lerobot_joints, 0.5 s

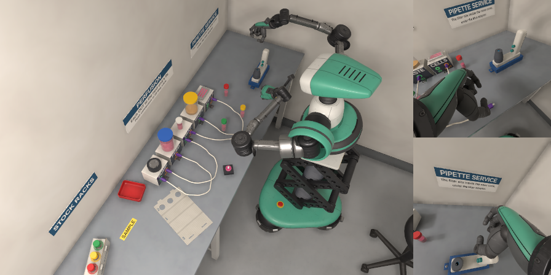R joints 103 80 -72 108 78 -72 61, 549 -344 263, 15 34 -93, 91 -42 0, 16, tips 17 25 106, 17 69 107, 7 43 74, -10 40 66, -22 39 59. L joints 82 21 -82 130 38 -84 105, 346 -132 119, -7 -43 -90, -99 15 0, 16, tips 17 -25 107, 17 -69 108, 6 -44 74, -10 -40 66, -21 -39 60. Torso joints 215. Base. Camera 38 1123 1594, 28 -48 -83, -88 -47 -3
{"right_j1.pos": 102.6, "right_j2.pos": 79.6, "right_j3.pos": -72.3, "right_j4.pos": 107.5, "right_j5.pos": 78.1, "right_j6.pos": -72.2, "right_j7.pos": 61.2, "right_grip.pos": 17, "right_thumb_x.pos": 17.0, "right_thumb_y.pos": 25.1, "right_thumb_z.pos": 106.3, "right_index_x.pos": 17.0, "right_index_y.pos": 69.1, "right_index_z.pos": 107.3, "right_middle_x.pos": 6.6, "right_middle_y.pos": 43.3, "right_middle_z.pos": 73.9, "right_ring_x.pos": -9.8, "right_ring_y.pos": 39.7, "right_ring_z.pos": 66.2, "right_little_x.pos": -21.6, "right_little_y.pos": 39.4, "right_little_z.pos": 59.5, "left_j1.pos": 81.8, "left_j2.pos": 20.6, "left_j3.pos": -82.2, "left_j4.pos": 130.4, "left_j5.pos": 38.1, "left_j6.pos": -84.3, "left_j7.pos": 105.3, "left_grip.pos": 16, "left_thumb_x.pos": 16.8, "left_thumb_y.pos": -25.5, "left_thumb_z.pos": 106.7, "left_index_x.pos": 17.1, "left_index_y.pos": -68.8, "left_index_z.pos": 108.0, "left_middle_x.pos": 6.4, "left_middle_y.pos": -43.5, "left_middle_z.pos": 74.0, "left_ring_x.pos": -9.8, "left_ring_y.pos": -40.0, "left_ring_z.pos": 66.0, "left_little_x.pos": -21.4, "left_little_y.pos": -39.1, "left_little_z.pos": 59.7, "t1.pos": 214.7, "forward.pos": 0.0, "left.pos": 0.0, "turn_left.pos": 0.0}

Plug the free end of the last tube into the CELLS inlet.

{"right_j1.pos": 102.6, "right_j2.pos": 79.6, "right_j3.pos": -72.3, "right_j4.pos": 107.5, "right_j5.pos": 78.1, "right_j6.pos": -72.3, "right_j7.pos": 61.3, "right_grip.pos": 17, "right_thumb_x.pos": 16.5, "right_thumb_y.pos": 24.3, "right_thumb_z.pos": 106.2, "right_index_x.pos": 17.3, "right_index_y.pos": 68.7, "right_index_z.pos": 108.0, "right_middle_x.pos": 6.6, "right_middle_y.pos": 43.4, "right_middle_z.pos": 73.8, "right_ring_x.pos": -9.8, "right_ring_y.pos": 39.8, "right_ring_z.pos": 65.9, "right_little_x.pos": -21.2, "right_little_y.pos": 39.2, "right_little_z.pos": 59.4, "left_j1.pos": 75.9, "left_j2.pos": 18.6, "left_j3.pos": -91.9, "left_j4.pos": 125.0, "left_j5.pos": 28.5, "left_j6.pos": -70.5, "left_j7.pos": 101.3, "left_grip.pos": 17, "left_thumb_x.pos": 16.8, "left_thumb_y.pos": -25.5, "left_thumb_z.pos": 106.8, "left_index_x.pos": 17.1, "left_index_y.pos": -68.6, "left_index_z.pos": 107.9, "left_middle_x.pos": 6.4, "left_middle_y.pos": -43.7, "left_middle_z.pos": 73.6, "left_ring_x.pos": -9.8, "left_ring_y.pos": -40.0, "left_ring_z.pos": 66.1, "left_little_x.pos": -20.7, "left_little_y.pos": -39.0, "left_little_z.pos": 59.1, "t1.pos": 214.6, "forward.pos": 0.0, "left.pos": -0.1, "turn_left.pos": 0.0}
